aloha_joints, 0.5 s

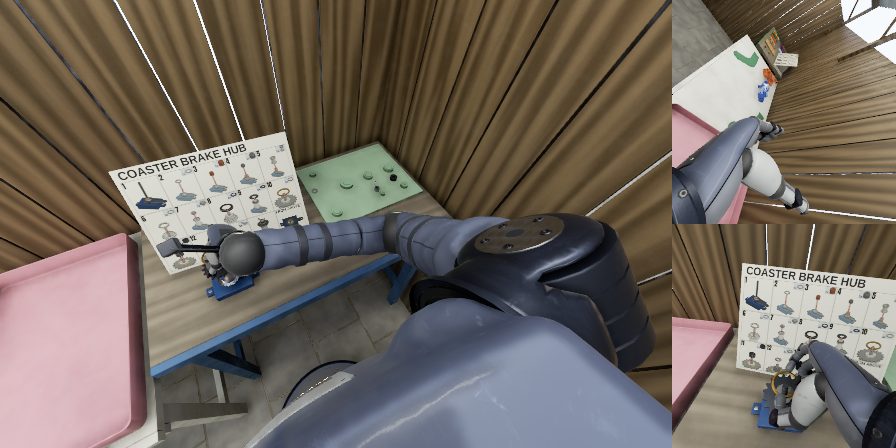R joints 37 21 -65 115 3 -83 103, 500 30 1002, 21 49 -85, 93 -37 1, 22, tips 16 21 107, 17 72 108, 7 44 66, -10 41 60, -22 40 54. L joints 28 16 24 143 -5 -95 114, 477 444 1338, 100 1 7, -2 -92 40, 96, tips 15 12 123, 21 -106 124, 4 -106 125, -13 -107 122, -28 -104 102. Torso joints 817. Base. Head -36 55. Camera 109 -43 1518, 47 -34 -82, -59 -80 0
[0.484, 0.279, 0.427, 2.491, -0.092, -1.662, 1.985, 1.00, 0.015, 0.012, 0.123, 0.021, -0.106, 0.124, 0.004, -0.106, 0.125, -0.013, -0.107, 0.122, -0.028, -0.104, 0.102, 0.652, 0.359, -1.132, 2.008, 0.058, -1.451, 1.799, 0.23, 0.016, 0.021, 0.107, 0.017, 0.072, 0.108, 0.007, 0.044, 0.066, -0.010, 0.041, 0.060, -0.022, 0.040, 0.054, 0.817, 0.000, 0.000, 0.000, -0.636, 0.953]

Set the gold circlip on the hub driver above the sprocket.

[0.483, 0.280, 0.427, 2.491, -0.092, -1.661, 1.985, 1.00, 0.015, 0.012, 0.123, 0.021, -0.106, 0.124, 0.004, -0.106, 0.125, -0.013, -0.107, 0.122, -0.028, -0.104, 0.102, 0.633, 0.363, -1.137, 1.997, 0.036, -1.434, 1.809, 0.08, 0.016, 0.023, 0.106, 0.017, 0.067, 0.107, 0.007, 0.044, 0.066, -0.010, 0.042, 0.059, -0.021, 0.041, 0.054, 0.817, 0.000, 0.000, 0.000, -0.634, 0.954]
